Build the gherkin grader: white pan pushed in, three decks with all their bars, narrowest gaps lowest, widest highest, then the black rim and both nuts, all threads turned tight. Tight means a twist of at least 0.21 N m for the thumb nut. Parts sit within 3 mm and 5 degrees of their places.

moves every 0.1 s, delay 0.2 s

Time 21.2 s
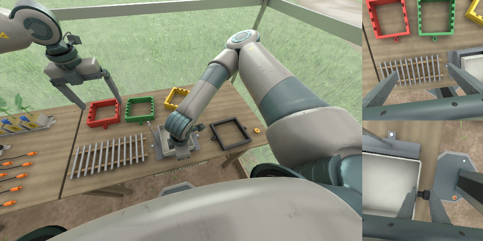C555 R499647300500600500525500403030e554553359 L420593335500600500597500525128e355527281

R501533500e501527498
R501530502e502522498
R500524505
R499515508
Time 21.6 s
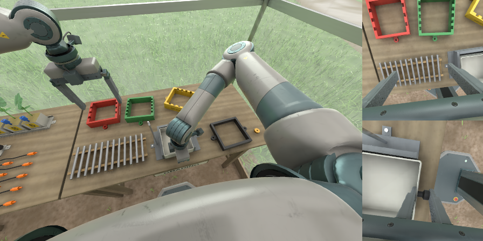C555 R499656300500600500525500403030e554560358 L420593335500600500597500525128e355527281

R498507510
R498502508
hold
hold
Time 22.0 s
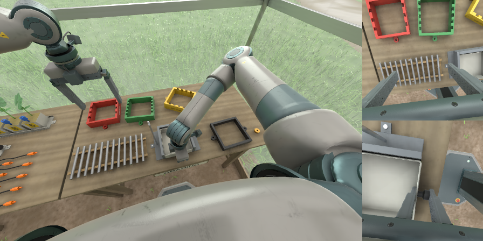C555 R499661303500600500525500403030e555564358 L420593335500600500597500525128e355527281

R501499501501500500500
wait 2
R501499500501500500516 L501499499500500500460
L501499499500500500460
L501499499500500500460
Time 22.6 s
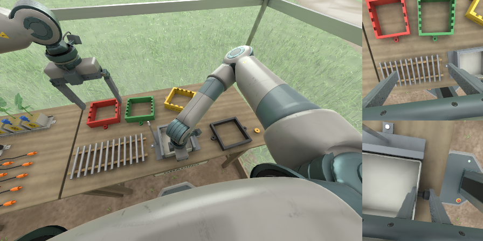C555 R498661304500600500525500403030e555564358 L420593335500600500597500525128e355527281

L501499499500500500460
R501500499 L501499499500500500460
L501499499500500500483
hold
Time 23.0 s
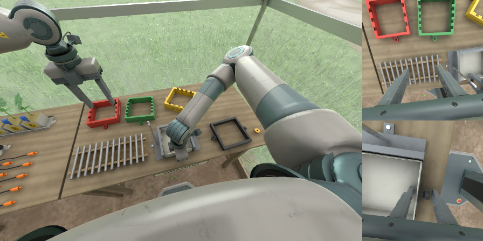C555 R498661304500600501525501403046e555564358 L420593335500600500597500525046e355527281

hold
R501497499
R501484499
R501469499e502473503
R500457499e502461504
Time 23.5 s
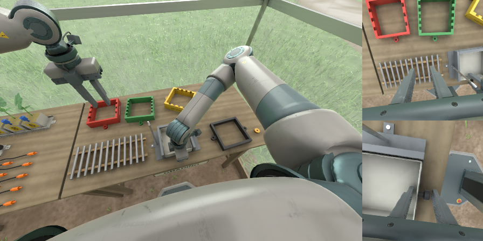C555 R498661304500600501525501403046e555563358 L420593335500600500597500525038e355527281

R501454502
R502463520500503500500
R504475540500506500500
R505488557499508500500e547478498
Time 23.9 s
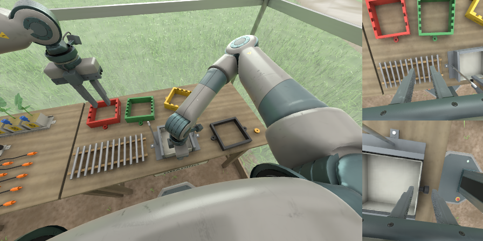C555 R498648305500600501525501403046e556551359 L420593335500600500597500525038e355527281

R506496566499509500500e545485496 L503501502
R507500570500510500500e540490495 L509511511
R506502571500510500500e533494495 L515523522500501500500
R506502572501510501500e527495495 L521535532500502500500
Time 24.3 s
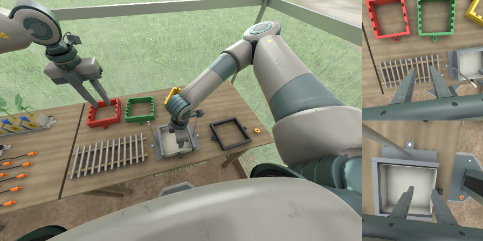C555 R499644319500600500518500402046e567546358 L420593335500600500597500525038e355527281

R506503572501510501500 L525541539500503500500
R507503572501510500500 L527545542501503500500
R506503571501510500500 L528546543501503500500
R506502571501510500500 L528547543501503500500e535524539
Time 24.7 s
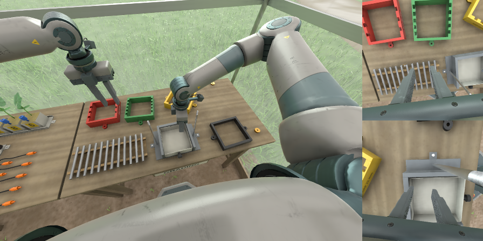C555 R501645345500600500505500400046e578543357 L427604345500600499597500523038e363533293

R506502570501511500500 L527547543501503500500e536526537
R506503570501510500500 L527547543
R506503570501510500500 L527548543501503500500
R506503571501510500500 L527548543
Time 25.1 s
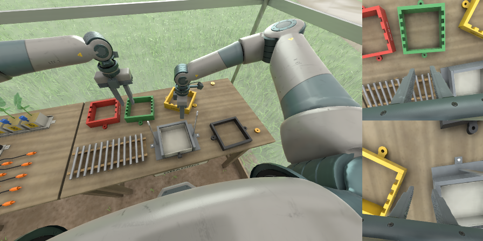C555 R503646368501600500494500400046e579545356 L435619359500600499598500520038e374542305

R505502571501510501500 L528547544502503500500
R506503570501510500500 L527547543502503500500
R506503570501510500500 L527545542
R505503570501510500500 L522540536501502500500
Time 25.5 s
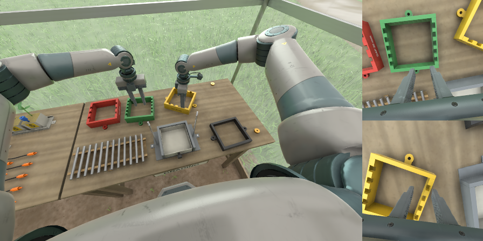C555 R504648391500600499483499402046e575550357 L444635373500600499599500517038e388553314

R505502568501510500500 L518532529501502500500
R504502559501509500500 L511520519
R503501547502507500500 L506509509
R501500529
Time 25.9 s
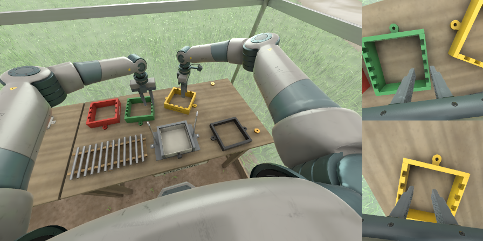C555 R506649413500600499472499404046e563556358 L451648384500600499599500514038e400561320

R500499514
R500499504501501500500 L500499499501500500500
hold
R500499499
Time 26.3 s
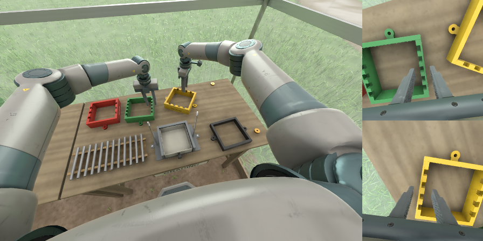C555 R506650423500600500467500405046e558558358 L452650386500600499599500514038e401561320

hold
L499500499
L499509499
L500519499
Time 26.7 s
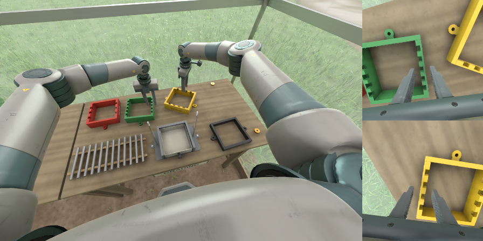C555 R507650424500600500467500406046e557559358 L452650386500600500599500514038e401561320

L500527499
L500530500
L500528500
L500524500
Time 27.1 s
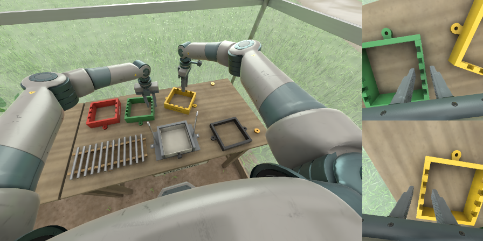C555 R507650424500600500467500406046e557558358 L452657387500600500599500514038e403566320

L500516499
hold
hold
hold
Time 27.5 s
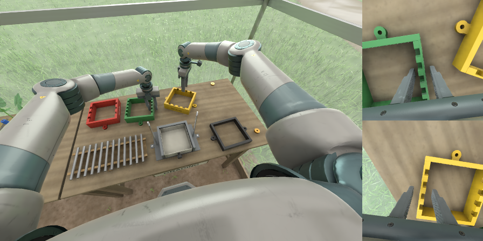C555 R506650424500600500467500406046e557558358 L452663387500600500599500514038e404569320

hold
L500499499500500500462
hold
hold
hold
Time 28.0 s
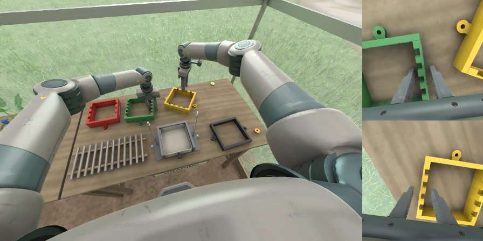C555 R507650424500600500467500406046e557558358 L452664387500600500599500514018e405570320

L500497499
L500492499
L500483498500499500500
L503469496500493500500
L508457492500485501500
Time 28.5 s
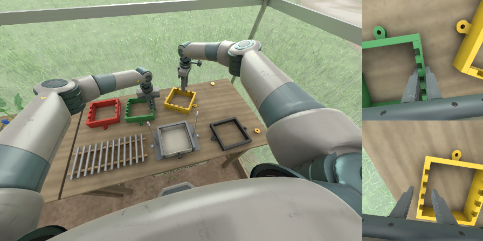C555 R507650424500600500467500406046e557558358 L452663387501600500599499514014e404569320

L513452489500479501500
L515452488500476501500
L516455488500475501500
L516457488500475500500e503475504
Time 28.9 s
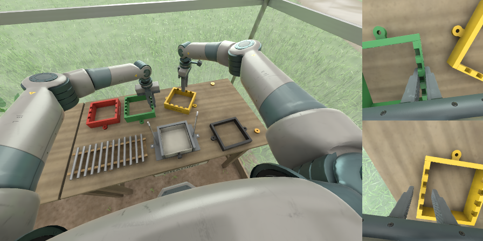C555 R507650424500600500467500406046e557558358 L455651385501600500595499530014e401561320

L516459487499475500500e505475504
L516459487499475500500
L516458487499475500500
L515459487500474501500
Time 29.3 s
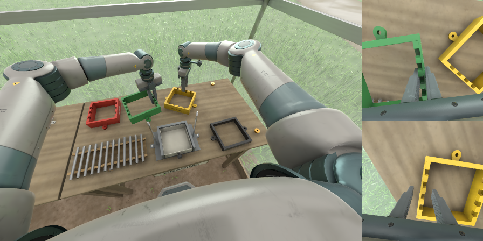C555 R507650424500600500467500406046e557558358 L459639382500600501585499553014e401555321

L516459487500474501500
L516459487500474501500
L516459487499475500500
L516458487499475500500
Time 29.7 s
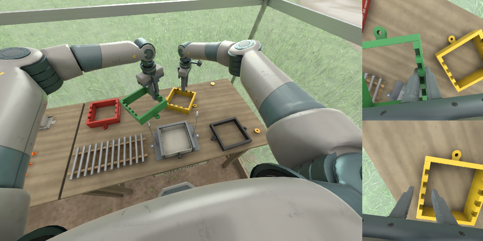C555 R507650424500600500467500406046e557558358 L464627378500600501566499575014e401547321

L516459486499475500500
L517459484499474500500
L517459481499474500500
L518459478499474500500
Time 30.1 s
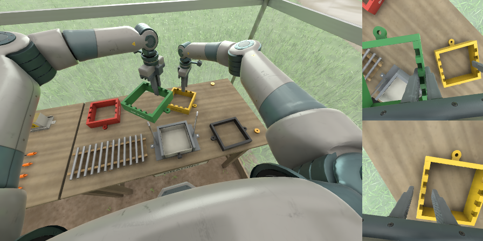C555 R507650424500600500467500406046e557559358 L470612374500600501539499592014e403537321

L520460471499475500500
L522464464499475500500e506472496
L523472456499475500500e506474496
L524482451499475500500
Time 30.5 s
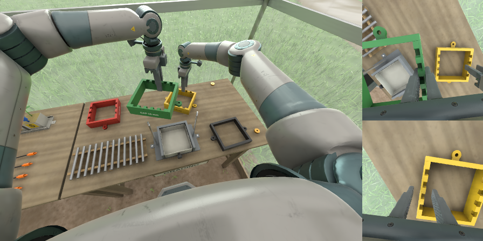C555 R506650424500600500467500406046e557559358 L476600367501600501511499599014e405528320

L523499451499477500500
L520513456499481500500
L513519469498487500500
L507518482
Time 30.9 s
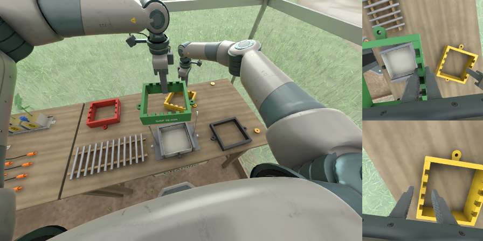C555 R506650424500600500467500406046e557558358 L484595353500600502483498599014e406522319

hold
L501505496
L500501497
hold
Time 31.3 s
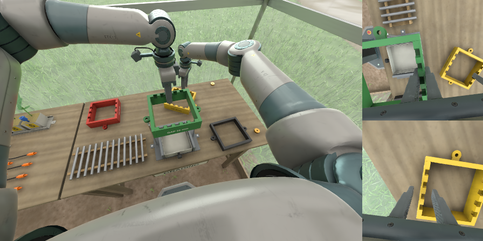C555 R506650424500600500467500406046e557558358 L487601347500600501475499597014e407524320

hold
hold
L499501499499500499500
L498505499
L498510499
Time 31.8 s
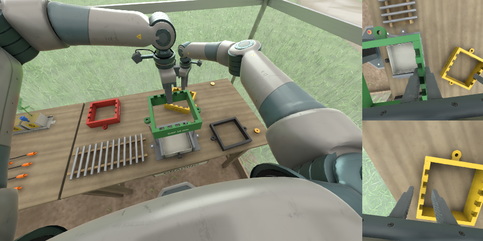C555 R506650424500600500467500406046e557558358 L487601347500600500475500597014e407524320

L499516498
L500528498
L500541498
L500552498
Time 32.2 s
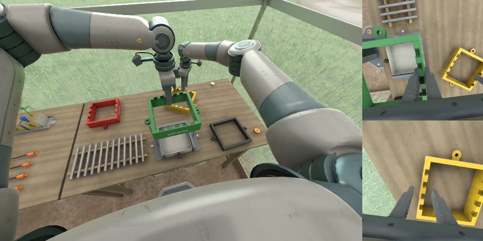C555 R506650424500600500467500406046e557558358 L486606347501600500475500597014e406528320

L499558498e504536507
L499560498
L499561498
L500560498
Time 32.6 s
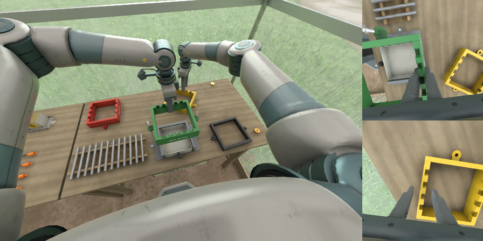C555 R506650424500600500467500406046e557558358 L487620347500600500475500597014e407536322

L500557498
L500546498
L499534498
L500519498
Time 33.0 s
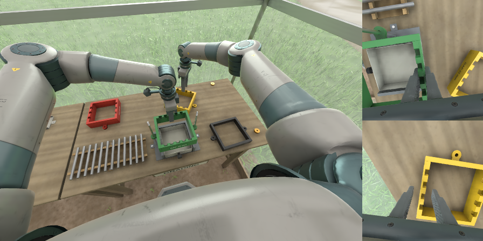C555 R506650424500600500467500406046e557559358 L486642347500600500475500597014e409551324

hold
L500501499499500500500
L500499499
hold
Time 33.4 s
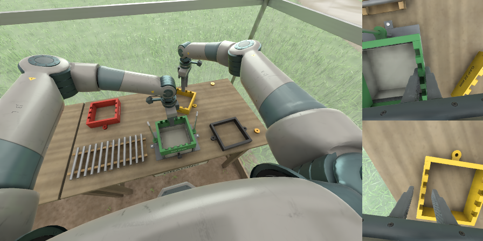C555 R506650424500600500467500406046e557558358 L487649347500600500475500597014e409554324

hold
L499500498500500500510
L499500498500500500505
hold
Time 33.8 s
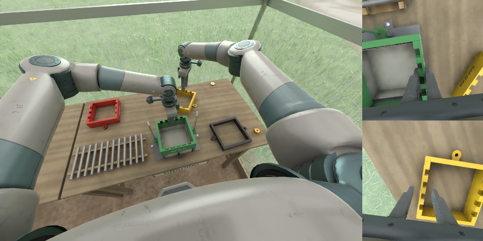C555 R506650424500600500467500406046e557559358 L487649347500600500475500597014e409554324

hold
L500491499
L500477499
L500464499
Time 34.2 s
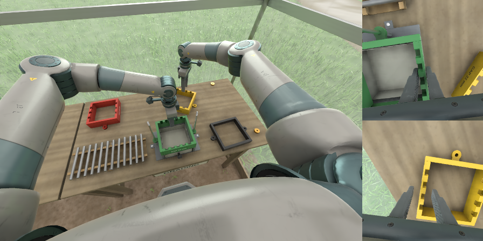C555 R506650424500600500467500406046e557559358 L486649347500600500475500597019e409554324

L499457499
L494457495500504499500e490474496
L484460489499510498500e478475491
L474469484498517496500
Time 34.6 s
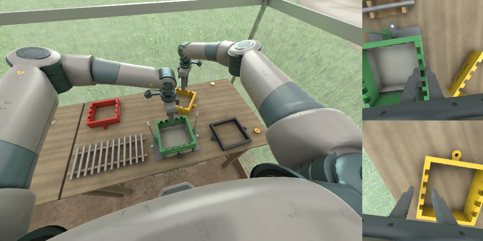C555 R506650424500600500467500406046e557559358 L486637347500600500476500597019e407546323

L467480480497521495500
L464490479497523495500
L463498478497523495500
L463504477497524495500
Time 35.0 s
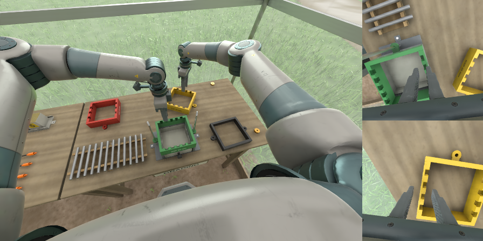C555 R506649424500600500467500406046e557558358 L477629342505600497496503600019e395542318

L463508477496524495500
L463511477496524495500
L463513477497524495500
L463515477497524495500e467513476
